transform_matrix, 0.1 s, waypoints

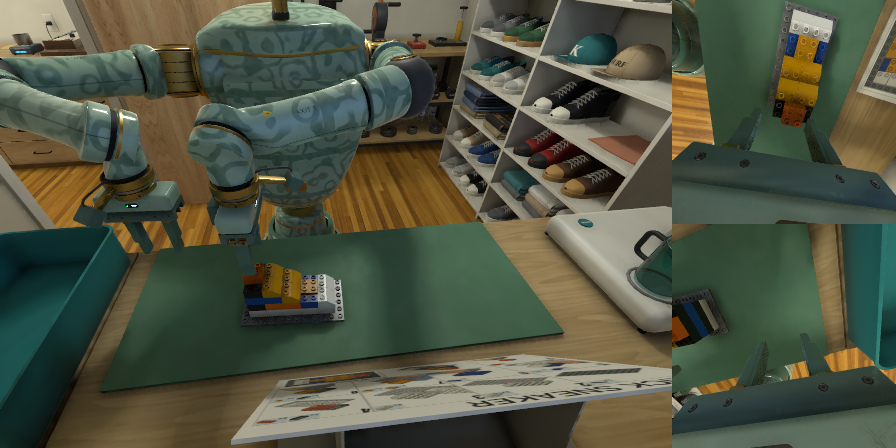R 446 -240 973, 0 0 -100, -6 -100 0, 44. L 490 -77 978, 1 0 -100, 100 -6 1, 60. Base. Camera 880 21 1366, -75 9 -65, 12 99 0
right matrix: 0.998 -0.056 0.004 0.446 -0.056 -0.998 -0.001 -0.240 0.004 0.001 -1.000 0.973; gripper: 0.044
left matrix: 0.064 0.998 0.006 0.490 0.998 -0.064 0.002 -0.077 0.003 0.006 -1.000 0.978; gripper: 0.060
base: 0.000 0.000 0.000

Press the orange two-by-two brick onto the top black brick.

right matrix: 0.999 -0.053 -0.002 0.446 -0.053 -0.999 -0.011 -0.239 -0.002 0.011 -1.000 0.974
left matrix: 0.063 0.998 -0.003 0.394 0.998 -0.063 0.000 -0.065 -0.001 -0.003 -1.000 0.993
